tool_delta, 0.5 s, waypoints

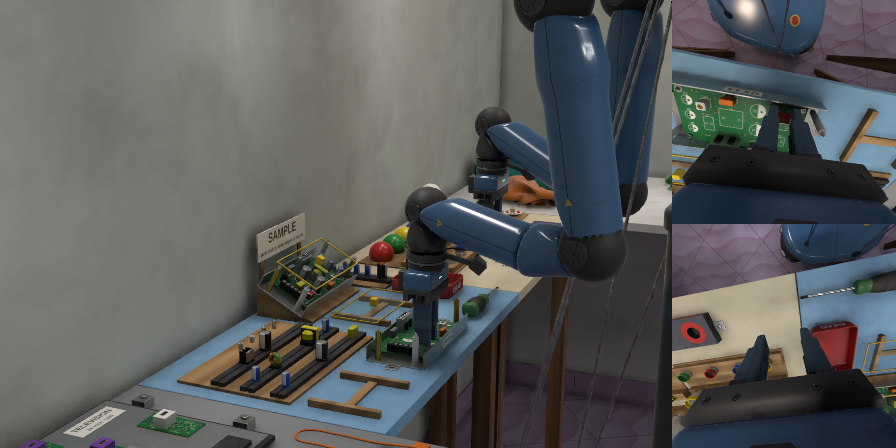R 323 531 2061, 0 100 0, -42 0 -91, 45. L 150 608 1635, 0 100 0, -42 0 -91, 19. Base. Camera 650, 0 24 97, 100 1 0

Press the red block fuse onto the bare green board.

R500500500 L500500512500500500481 B500500500
